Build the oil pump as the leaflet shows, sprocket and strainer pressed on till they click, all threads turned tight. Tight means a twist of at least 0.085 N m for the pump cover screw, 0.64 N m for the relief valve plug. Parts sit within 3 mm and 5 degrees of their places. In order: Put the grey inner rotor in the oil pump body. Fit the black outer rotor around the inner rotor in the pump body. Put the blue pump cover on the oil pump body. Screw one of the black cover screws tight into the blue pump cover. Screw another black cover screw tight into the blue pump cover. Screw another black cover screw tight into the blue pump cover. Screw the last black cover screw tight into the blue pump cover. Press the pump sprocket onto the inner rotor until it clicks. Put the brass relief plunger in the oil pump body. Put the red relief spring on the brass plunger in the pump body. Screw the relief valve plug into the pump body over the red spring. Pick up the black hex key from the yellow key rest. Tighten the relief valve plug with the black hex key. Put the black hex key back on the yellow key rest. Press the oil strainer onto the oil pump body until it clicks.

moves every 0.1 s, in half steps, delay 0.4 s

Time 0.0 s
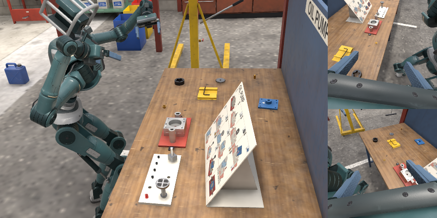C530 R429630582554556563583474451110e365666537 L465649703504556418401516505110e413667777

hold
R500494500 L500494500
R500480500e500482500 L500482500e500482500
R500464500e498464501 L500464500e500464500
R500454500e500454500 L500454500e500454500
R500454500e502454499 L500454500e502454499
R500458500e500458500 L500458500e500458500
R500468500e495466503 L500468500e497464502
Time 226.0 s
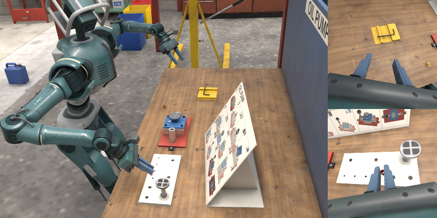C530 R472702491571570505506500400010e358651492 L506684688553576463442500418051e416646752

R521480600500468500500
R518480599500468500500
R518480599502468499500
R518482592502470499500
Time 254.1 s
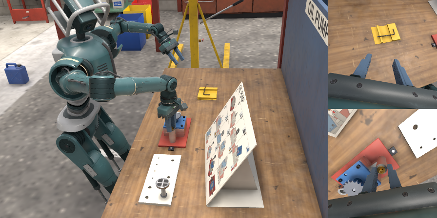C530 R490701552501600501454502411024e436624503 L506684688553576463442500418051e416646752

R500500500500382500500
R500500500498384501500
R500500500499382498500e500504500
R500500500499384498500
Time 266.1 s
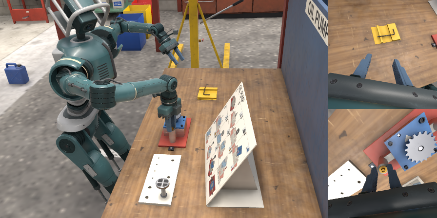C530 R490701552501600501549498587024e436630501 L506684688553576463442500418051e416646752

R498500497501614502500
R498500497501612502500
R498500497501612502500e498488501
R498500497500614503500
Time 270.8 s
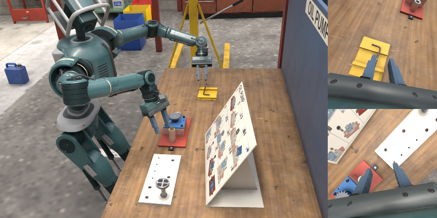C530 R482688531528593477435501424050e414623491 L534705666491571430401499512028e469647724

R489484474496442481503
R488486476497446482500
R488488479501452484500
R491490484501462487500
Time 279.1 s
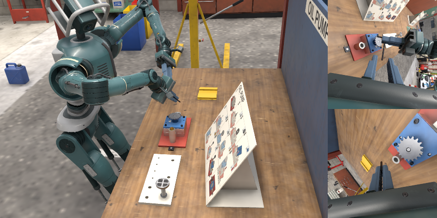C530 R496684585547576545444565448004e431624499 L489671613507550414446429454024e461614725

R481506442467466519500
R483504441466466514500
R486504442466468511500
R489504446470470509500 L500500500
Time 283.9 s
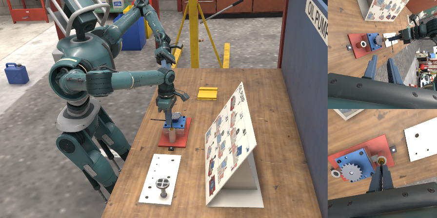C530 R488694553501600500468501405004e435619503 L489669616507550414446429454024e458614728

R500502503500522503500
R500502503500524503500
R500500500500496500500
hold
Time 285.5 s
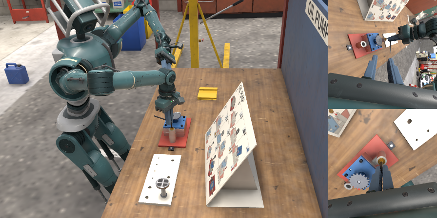C530 R488695554500600500435501424004e435619504 L489669616507550414446429454024e458614728

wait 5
R497500500497496500500
R497500500497484500500
R496500498500480500500
R496500498500480500500
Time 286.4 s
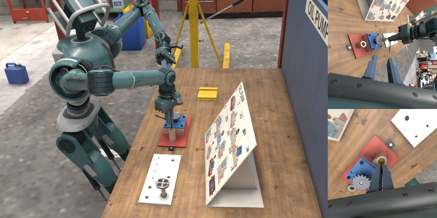C530 R488695554500600501430501429004e435619504 L489669616507550414446429454024e458614728

R497500500498486501500
R498498501
R498494501
R498488501
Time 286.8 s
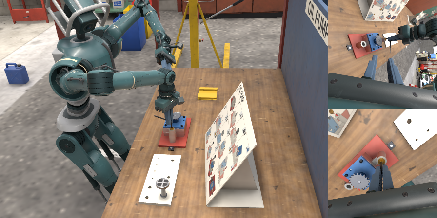C530 R488695554501600500438501422004e435619503 L489669616507550414446429454024e458614728

R498484501
R500484500
R502490499
hold
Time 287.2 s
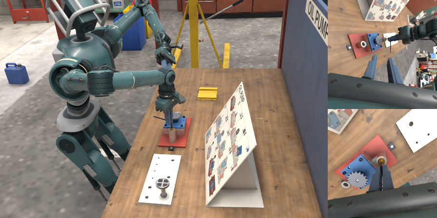C530 R488695554501600500442500418004e435619503 L489669616507550414446429454024e458614728

hold
R502484506505502497500e493490500
R504472517510504493500
R508474536520508486500
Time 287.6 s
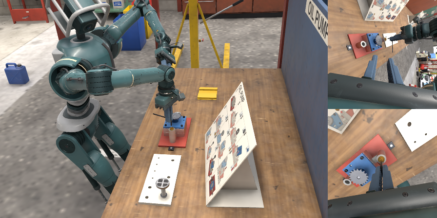C530 R488692554500600500442500418004e435618503 L489669616507550414446429454024e458614728

R516484557528512478500
R519492569535516473500
R520494574537516472500
R522492573537516469500
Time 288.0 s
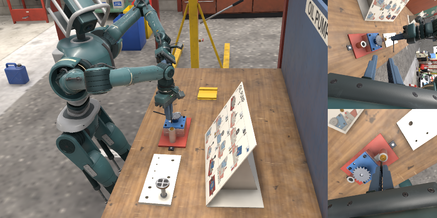C530 R488688556503600503441504419004e433617503 L489669616507550414446429454024e458614728

R521492571536516468500e495510493 L500502497
R519492565531516468500 L502510482
R516492557527512472500 L503520466
R511494544521508478500 L504532451
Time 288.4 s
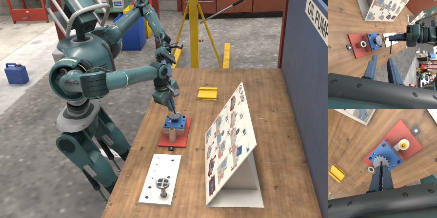C530 R492686570523594525437535431004e431620500 L489669616507550414446429454024e458614728

R506496530514506485500 L506536442
R503498515507504493500 L503530452
R502498506503502498500 L503520466
R500500500 L503510483
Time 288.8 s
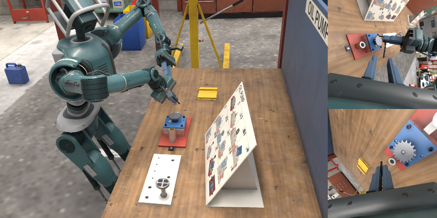C530 R496684584548577542442563449004e431622499 L489671612507550414446429454024e462614724

hold
hold
hold
hold
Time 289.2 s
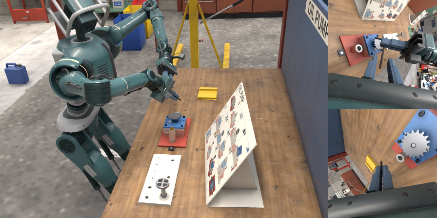C530 R497683588554571546445571456004e432625499 L490678602507550414446429454024e471616714

hold
R502500499
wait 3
L500506486500500500497
L502512472500500500497
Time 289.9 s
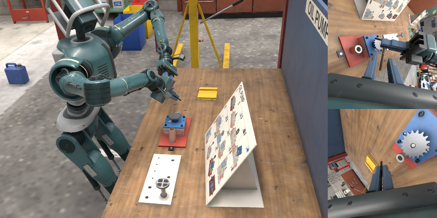C530 R498683588554571546445571456004e432625499 L490678601507550414446429454024e471616713

L503516469
L503514473
R500500500 L503512476
L501512480
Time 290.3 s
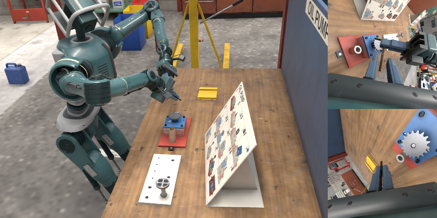C530 R498683588554571546445571456004e432625499 L490679599507550414446429454021e472616712

L502506489
L500502497
hold
L500500500500500500479
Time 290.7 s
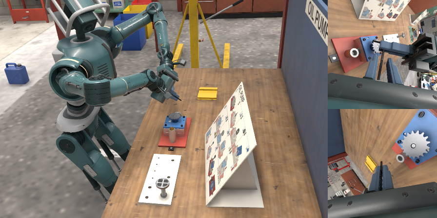C530 R498684588554571546445571456004e432625499 L491682593507550414446429454021e476617705

L500500500
hold
hold
hold
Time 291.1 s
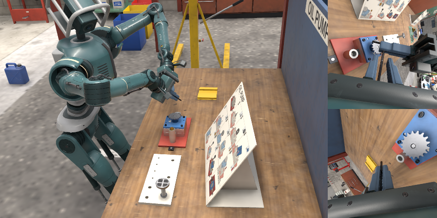C530 R498684588554571546445571456004e432626499 L491683592507550414446429454021e477618704

hold
hold
hold
R500500500500500500520
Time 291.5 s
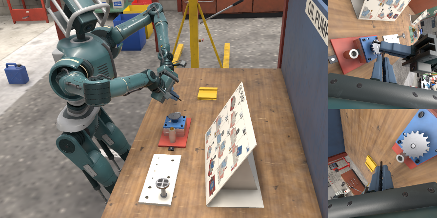C530 R498683588554571546445571456004e432626499 L491683592507550414446429454004e477618704

hold
hold
hold
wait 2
R494492495
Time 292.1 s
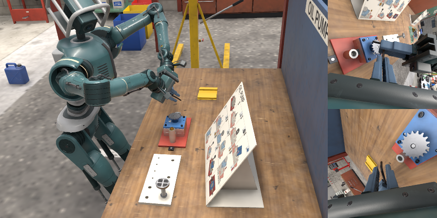C530 R498683588554571546445571456021e432626499 L491683592507550414446429454004e477618704

R484478487
R474470470496496501504e457478481
R465468446487488499500
R464474428476480500505 L506504508502504496500
R466492416467472501500 L516510526506510491500
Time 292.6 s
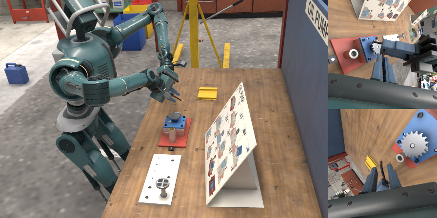C530 R497682587554571546445571456024e431625499 L491683592507550414446429454004e477618704

R470504411463468499505 L530516547509516489500
R474508411462466498500 L541522566511524485500
R477510411459464494505 L547526577512528479500
R479510410461464490500e445522485 L551528584513530476500
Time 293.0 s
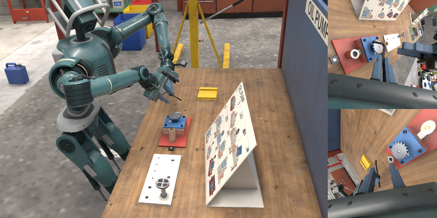C530 R489676574550576541451564441033e419622493 L492683594506551414444431455004e477618705

R480508409462466485505 L555530586513532474500
R481508413463466482500 L553530583512532475500
R481510413466466480506 L554530584509532474500
R485506415470466477500 L554528584508532473500e495522511
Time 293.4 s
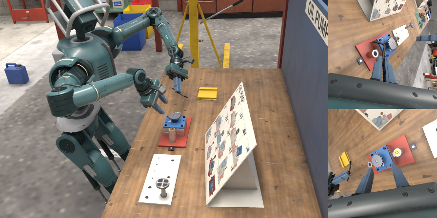C530 R483678555543585530472544415043e406627488 L501688609498558419427444461004e474626715

R485504420471468476504 L554528584508532473500
R487504426474470474500 L554528584505532472500
R489504439480474478500 L556528583502532472500
R492502454486482483500 L557528585499532471500
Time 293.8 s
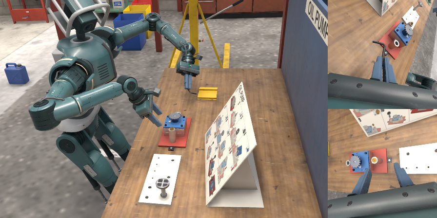C530 R479679535550585519501522402054e390636485 L513695628491566425410462478004e471635722

R496502473493490490500 L555530581498530472500
L549530573499528474500
R500500500499498498503 L538530554499522481500
R500500500 L523530533499512488500e512512482
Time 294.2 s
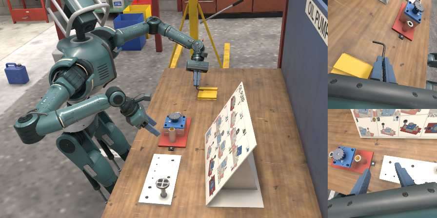C530 R476680520560578516523503403058e374649486 L525701646488570430401483500004e471640723

Re503506500 L509524513501506494500e506508488
L503510505500502497500e500504497
hold
hold
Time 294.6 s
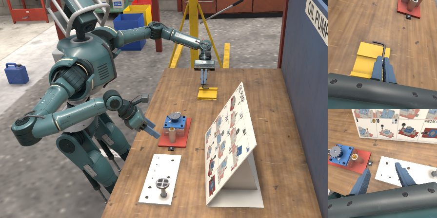C530 R476680518562576517527500404061e370652487 L535708661486571431402499519004e473647719

hold
hold
hold
L502514499
L500530497
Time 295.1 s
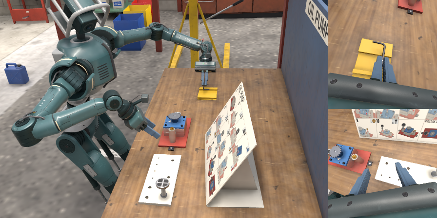C530 R476680518562576517527500404061e370652487 L536710662486571431402501520004e474648718

L500534497
L500526500501500502500
L500516500
hold
L500500500
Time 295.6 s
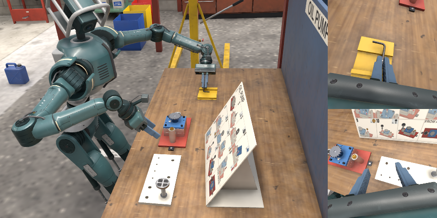C530 R476680518562576517527500404061e370652487 L536714662486571431402501520004e475649717

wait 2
L500502500
L500504500
L500506500
L500506500499498498500
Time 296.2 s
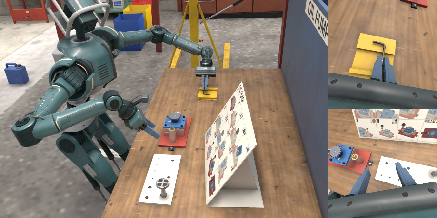C530 R476680518562576517527500404061e370652487 L536717662486571431402500520004e475651715

L500504500
L500504503
L498508501
L500500500
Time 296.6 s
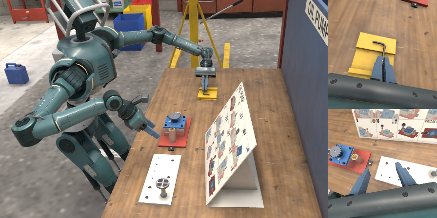C530 R476680518562576517527500404061e370652487 L536718662486571431402500520004e475652715

hold
hold
hold
hold
hold
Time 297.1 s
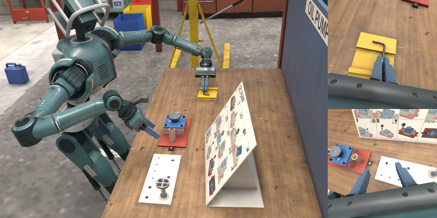C530 R476680518562576517527500404061e370652487 L536718662487571431402501519004e475652716

L500500500500500500518
hold
hold
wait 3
R502500482500504500503 L500478503
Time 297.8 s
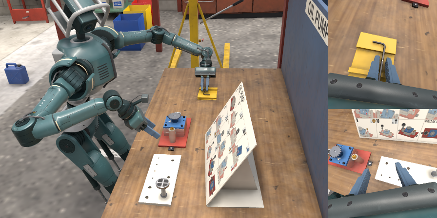C530 R476680518562576517527500404061e370652487 L536718662487571431402501519020e475652716

R505500462500510497505 L500454503
R505508438500518497500 L501430504
R509516418500522497504 L502414506
R511520404501526494500e487514506 L500402507500498500500
R510522400501528494503e489514505 L496400512501494502503
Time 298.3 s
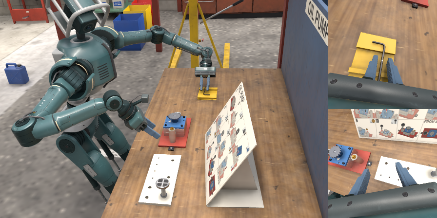C530 R476680516563576516525500403064e370653488 L536716662487571431402501519022e475651717

R509522398499528496500e497508502 L485410518501484502500
R509522398499528496503e500500500 L474428523501472502506
R508522407498526494500e503488498 L470452526503466500500
R505522421498522497500e507482495 L467472526502464499505
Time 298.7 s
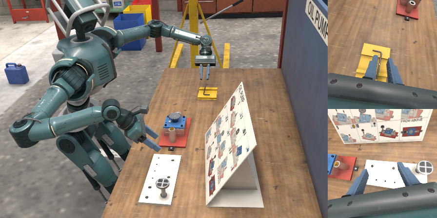C530 R478683499567574507510500400070e367655489 L536698663488571431402501519022e472643721

R504524446499514498500 L467486526500464500500
R504522471499508498500 L467494526501464502505
R502514489 L467498526504464502500
R500504497500502500503 L467500526503464500504
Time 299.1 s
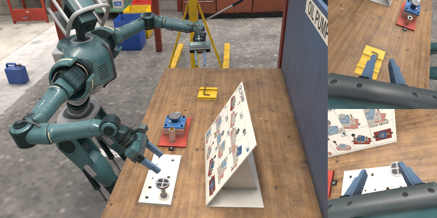C530 R480688477569572493489500401076e367655489 L531682668500572431400500500031e461635732

R498500501500500500500 L467500526501464502500
L467500526502464503505
L465500527502464503500
L466502529501464502505
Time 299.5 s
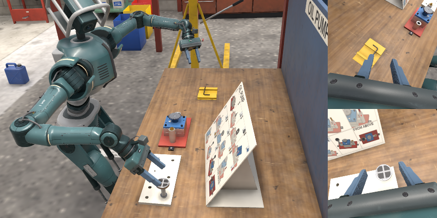C530 R481692469569571487482500402076e368653488 L524680674519573435404500472041e446636743

L466500529501464502500
L465500527502464503503
L467502526502466503500
L473500524501470502500
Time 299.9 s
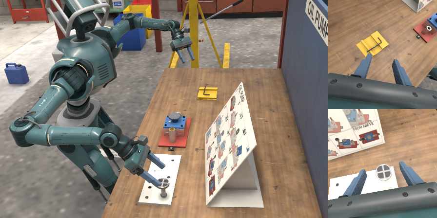C530 R481692469569571487482500402079e368653488 L516680679535575444415500447050e433641749

L478502518501478502500e471522501
L485502513501484502500
L493500507
L497500502501498502503
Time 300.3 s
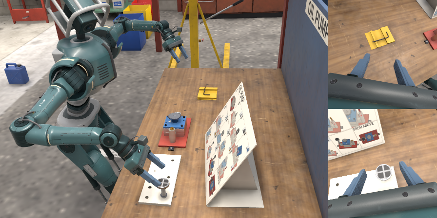C530 R481692469569571487482500402079e368653488 L509680685548576456433500426058e421646752

hold
hold
hold
hold
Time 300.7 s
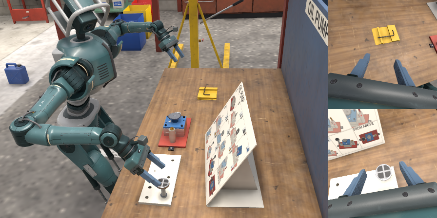C530 R481692469569571487482500402079e368653488 L505680689553576463443500418058e416650752

R506512501500500500494
R510526500500500497491
R510532500e511484495
R507530500e511480495
R503528500e509486496
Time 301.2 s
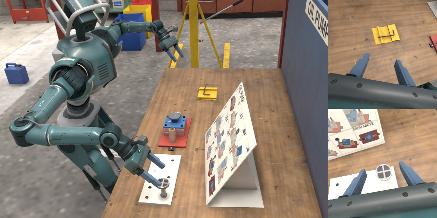C530 R481692469569571487482500402079e368653488 L505680689553577463443500418061e416649752

R500524500
R500514500
R500504500
hold
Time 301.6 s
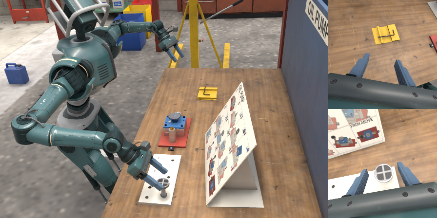C530 R483698470570570488482501402070e370650487 L505680689552577463443500418061e416650752

R500500500500500500460
R500500500500500500460
R500500500500500500460
R500500500500500500460
R500500500500500500460
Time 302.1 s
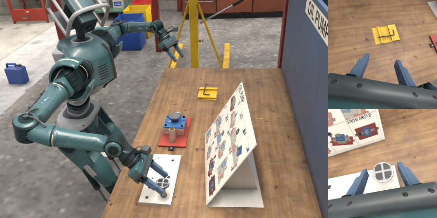C530 R483702470570570487482501402070e371649487 L505680689552577463443500418061e416650752

R500500500500500500490
R500500500500500500490
R500500500500500500490
hold
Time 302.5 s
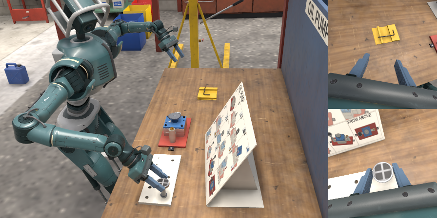C530 R483702470570570487482501402047e371649487 L505680689552577463443500418061e416650752

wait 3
R501476502
R501454509
R505442538 L500500500
R509440565
R511442585500498500500
R512450597
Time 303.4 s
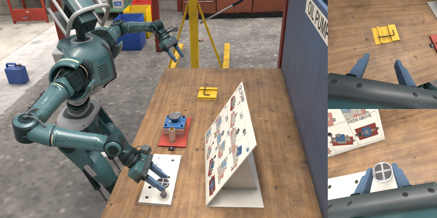C530 R483700470570570487482501402046e370649487 L505680688552577463443500418061e416650752

R512456601502498499500
R513460603
R515466605500496500500
R514474607
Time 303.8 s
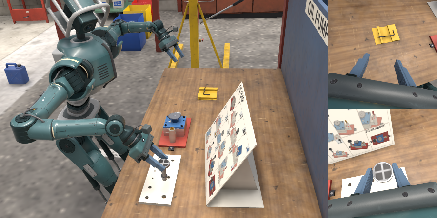C530 R484687483570570488482500402046e370648487 L505680688552577463443500418061e416650752

R514480607
R516482606500498500500e577460498
R514488607e587452502
R514490607500498500500e596448511
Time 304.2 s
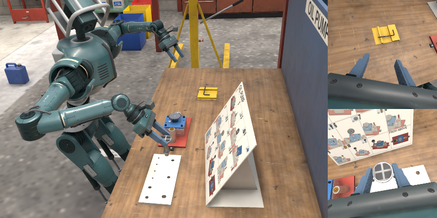C530 R487678505571570489484500401046e377645485 L505680688552577463443500418061e416650752

R517494608503496500500e605452524
R518496609e610450535
R517498608500498500500
R515498609500498500500
